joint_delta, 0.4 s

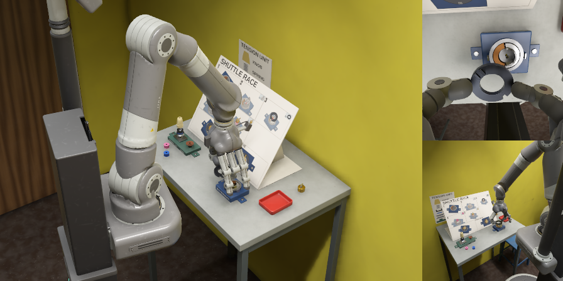R joints -36 9 -9 135 -8 42 96, 380 169 935, 0 0 -100, 15 -99 0, 48, tips 0 -37 159, 30 95 177, 0 34 161, -30 94 177. Torso joints 743. Camera -224 -1346 2263, 28 75 -60, 94 -35 0

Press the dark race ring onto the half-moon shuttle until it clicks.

R483551446486541463798485t500507497i500500500m500489496r500500500
